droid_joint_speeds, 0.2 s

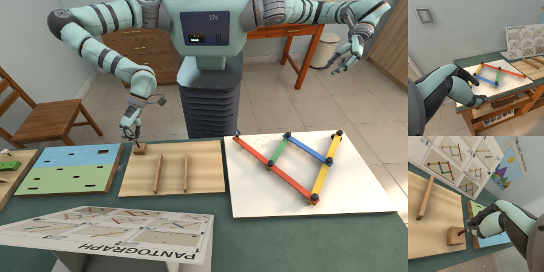R joints 95 60 -103 121 69 -98 152, 507 -206 896, 14 -7 -99, 89 -43 16, 0, tips 13 30 105, 20 41 105, 6 46 105. L joints -49 51 67 127 135 -75 36, 248 449 1030, 16 -62 -77, -97 -25 0, 16, tips 13 -20 105, 13 -60 106, 5 -37 62. Torso joints 230. Base. Camera 887 139 1380, -64 -15 -75, -16 99 -7

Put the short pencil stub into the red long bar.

[0.28, 0.12, -0.01, 0.11, 0.26, -0.01, -0.08, 1.00, 0.000, 0.000, 0.000, -0.004, -0.006, -0.003, 0.000, 0.000, 0.000, 0.00, 0.00, 0.01, 0.00, 0.01, 0.00, 0.00, 0.80, 0.000, 0.000, 0.000, 0.000, 0.000, 0.000, 0.000, 0.000, 0.000, -0.002, 0.000, 0.000, 0.00]
